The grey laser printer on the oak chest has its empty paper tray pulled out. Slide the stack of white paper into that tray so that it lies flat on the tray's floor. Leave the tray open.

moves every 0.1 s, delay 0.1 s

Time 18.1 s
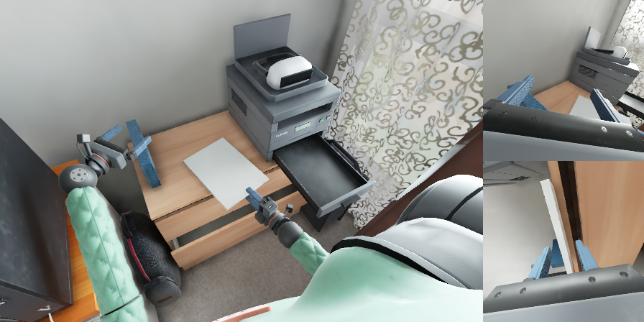C551 R500702375435500576500600500039e606672232 L409643394542507591591502458110e438686240

R483499518500500500491
R486498516
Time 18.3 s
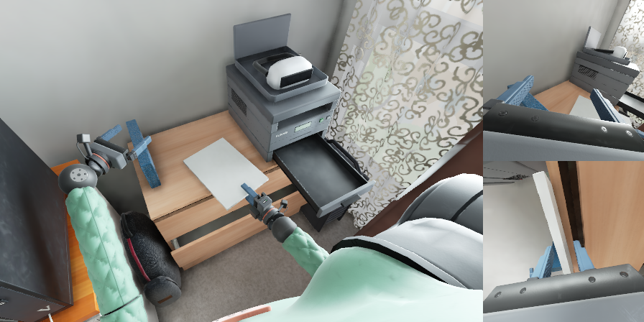C551 R496702380436500577500600500031e603675236 L409643394542507591591502458110e439686240

R489498512
R493498507
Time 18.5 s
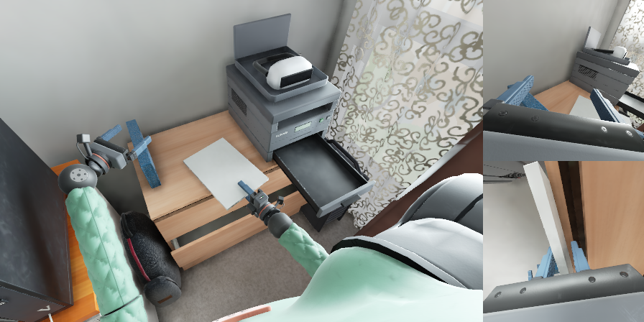C551 R493702382435500576500600500030e601677240 L409643394542507591591502458110e439686240

hold
hold
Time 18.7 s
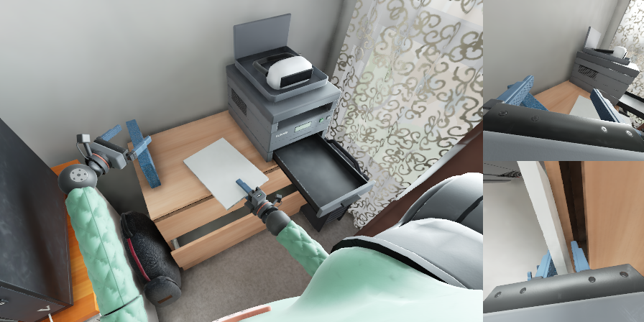C551 R492702384435500576500600500030e600678242 L409643394542507591591502458110e439686240

R500498499500500499470
hold
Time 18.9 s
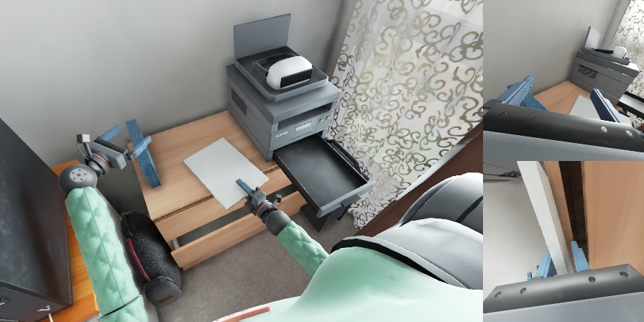C551 R492702384435500576500600500030e600678242 L409643394542507591591502458110e439686240

hold
hold
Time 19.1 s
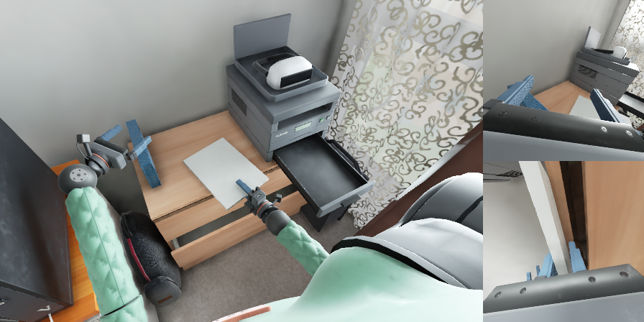C551 R492702385435501576500600500013e600678243 L409643394542507591591502458110e439686240

hold
R500499499500500500500
hold
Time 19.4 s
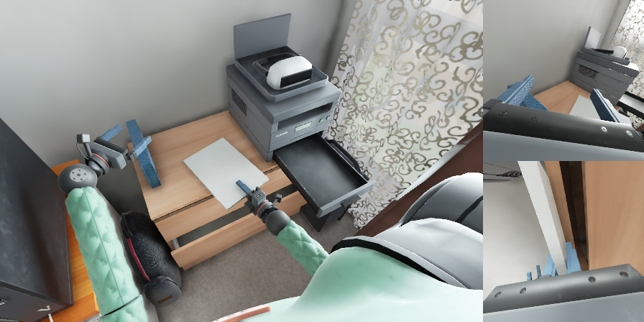C551 R492702385435500576500600500012e600678243 L409643394542507591591502458110e438686240

hold
R500497499 L500497499
R500493499e497495500 L500493499e500493502
R499486499e497488500 L499486498e500486501
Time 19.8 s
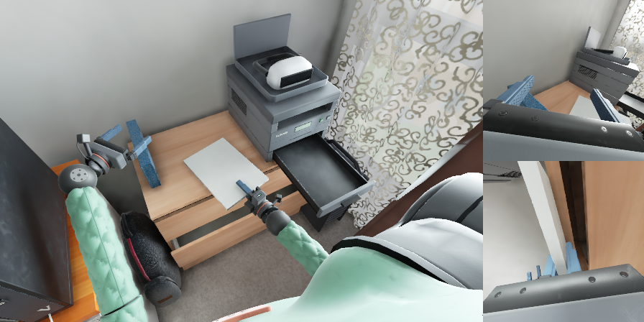C551 R492702385435500576500600500012e600678243 L409643394542507591591502458110e439686240

R499478498e497482501 L499480498e499480501
R500472498e497481500 L500476498e498478502
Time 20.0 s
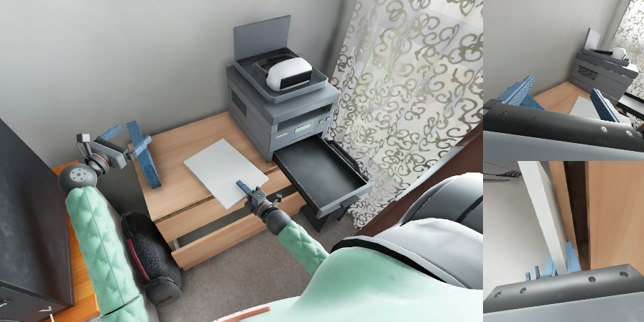C551 R492703384435503576502600498012e600677242 L409643394542507591591502458110e439686240

R500469499503500502500e497480501 L500472498e498478504
R500470500e497481501 L499473499e499478504
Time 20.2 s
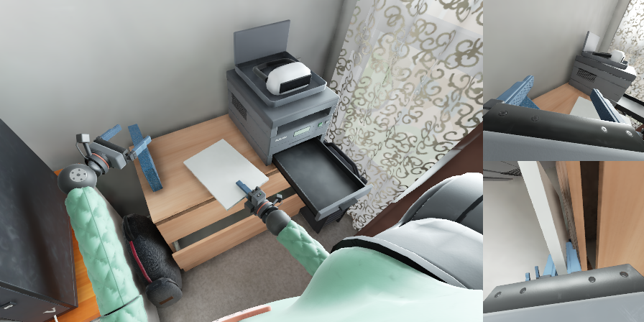C551 R492702384435502576501600498012e601677242 L409642394542507591591502458110e439686240

R499474499503500502500e496481501 L499476499e499478503
R499476499e495481500 L500478499e499478502
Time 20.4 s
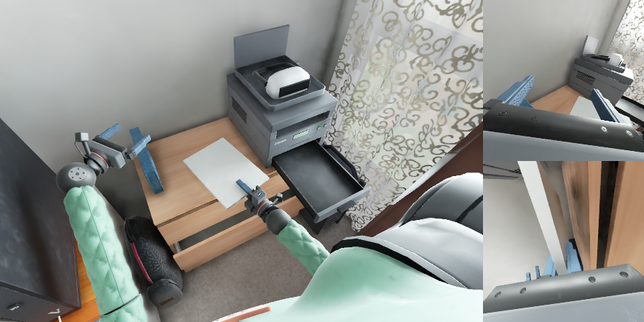C551 R492700384435502576501600499012e601677243 L409641394542507591591502458110e438685241

R500477499502500502500e495481500 L500478498e499479502
R500477499e496481500 L500479498e499478502
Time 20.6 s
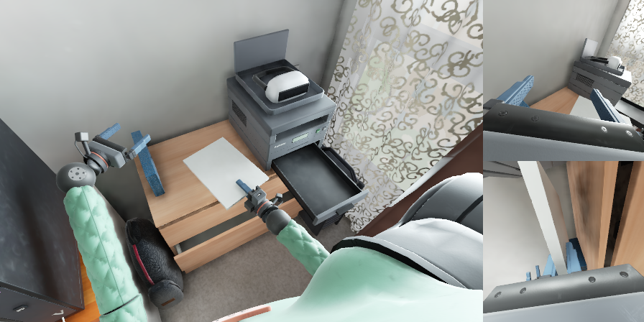C551 R492701384435501576501600500012e601677242 L409641394542507591591502458110e438685240

R500478499e495481500 L500480498e499479502
R499475499e496481501 L500477499e499478503
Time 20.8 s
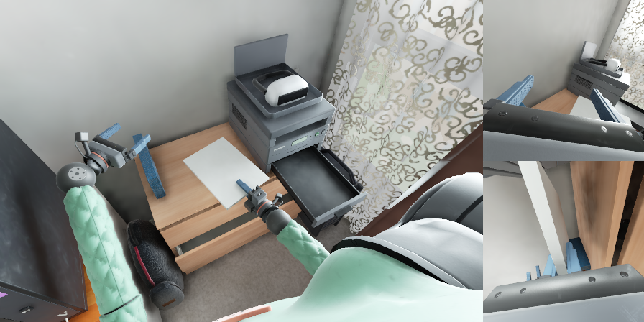C551 R492701384435501576501600499012e601677242 L409641394542507591591502458110e438685240

R499475499e496481501 L499477499e499478503
R500476499502500502500e496481500 L499478499e499479502
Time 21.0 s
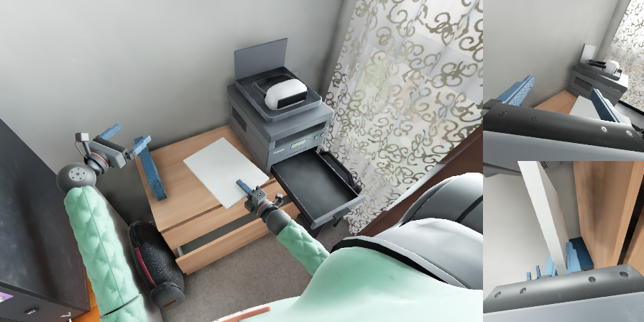C551 R492701384435501576501600499012e601676242 L409641394542507591591502458110e438684240

R500477499e496481500 L500478498e499479502
R500476499e496481501 L500478498e499478502
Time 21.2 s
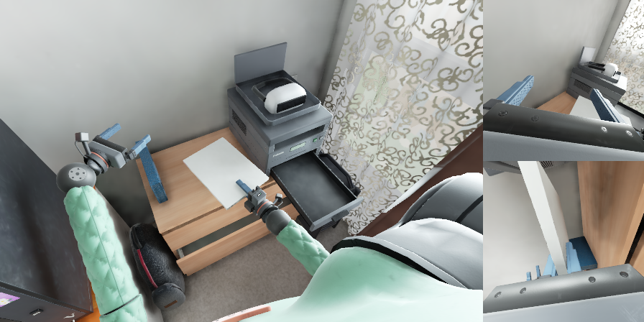C551 R492701384435501576500600500012e601677242 L409641394542507591591502458110e438685240

R499478499e495481500 L499480498e500478502
R499482499e493482500 L499484499e500479500
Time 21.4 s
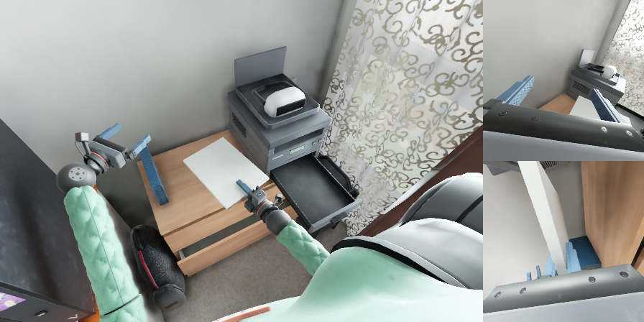C551 R492701384435500576500600499012e601677242 L409641394542507591591502458110e438685240

R499488499e493489500 L500490499e500486501
Re495497500
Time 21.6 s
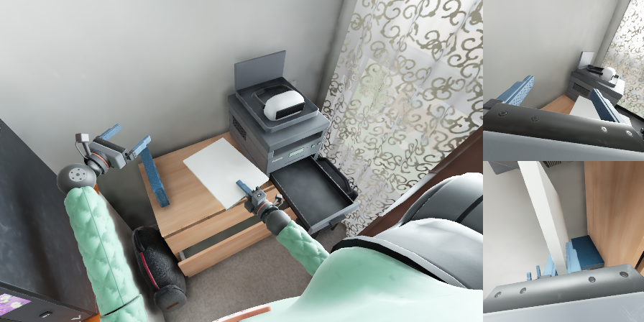C551 R492702384435500576500600500012e600677242 L409642394542507591591502458110e439686240

R500497499
hold
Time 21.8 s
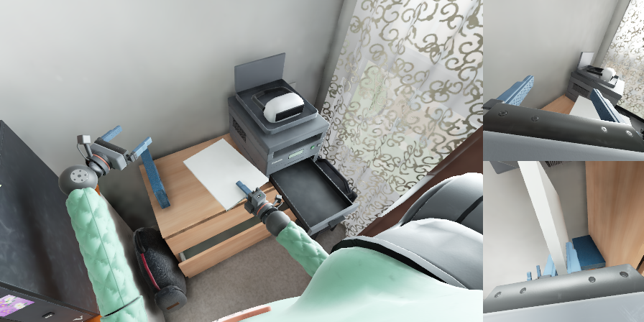C551 R492703384435500576500600500012e600678242 L409644394542507591591502458110e439686239

hold
hold
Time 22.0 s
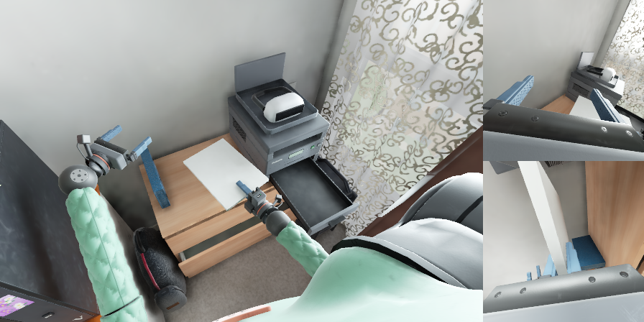C551 R492703384435500576500600499012e600678242 L409643394542507591591502458110e439686239

R501493489498502499500
R501490479493505496500
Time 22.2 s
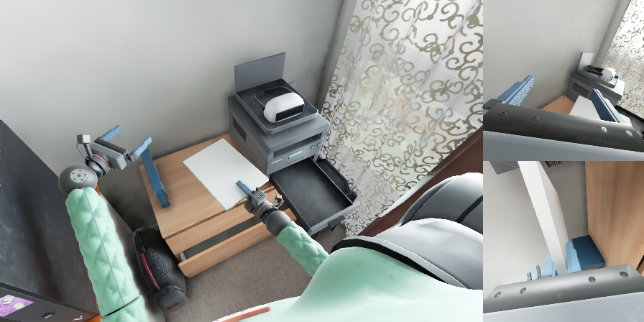C551 R492703384436501577501600499012e600678242 L409643394542507591591502458110e439686239

R501487470491507495500
R502485466490507495500e500494472
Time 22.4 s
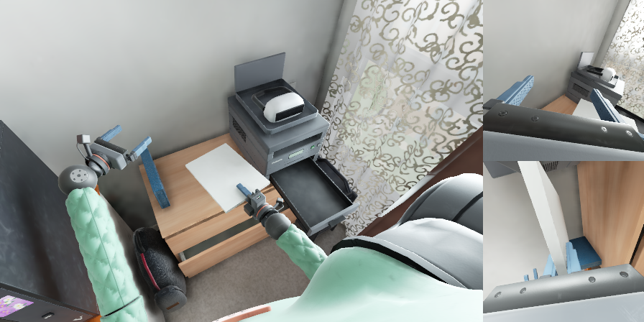C551 R492701378440512579506599490012e600676237 L409643393542507591591502458110e439686239

R503485465488507494500e502493475 L499498498
R504484465488508494500e496494474
